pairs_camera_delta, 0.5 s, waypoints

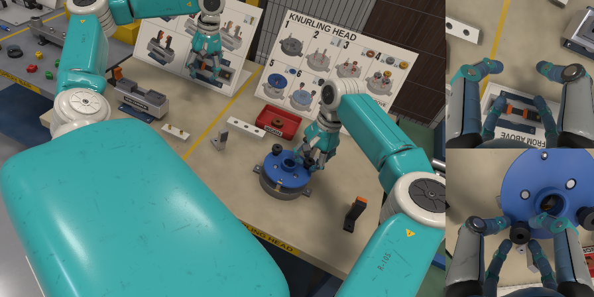R 227 32 832, -13 69 71, -8 -72 69, 36, tips 0 -25 123, 25 0 123, 0 25 123, -24 0 123. L -55 -227 944, -12 68 72, -76 40 -51, 59, tips 0 36 123, 36 0 123, 0 -36 123, -37 0 123. Base. Camera 681, 13 -69 -72

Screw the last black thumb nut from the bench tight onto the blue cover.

R: position x=-1 y=+0 z=+0 rotation rx=+8.5 ry=-46.9 rz=-48.3 grip=-1 thumb thumb_x=+0 thumb_y=+1 thumb_z=+0 index index_x=+0 index_y=+0 index_z=+0 middle middle_x=+0 middle_y=+0 middle_z=+0 ring ring_x=+0 ring_y=+0 ring_z=+0 | L: position x=+0 y=+0 z=+0 grip=+1 thumb thumb_x=+0 thumb_y=-1 thumb_z=+0 index index_x=+0 index_y=+0 index_z=+0 middle middle_x=+0 middle_y=+0 middle_z=+0 ring ring_x=+0 ring_y=+0 ring_z=+0 | base forward=+0 left=+0 turn_left=+0.0
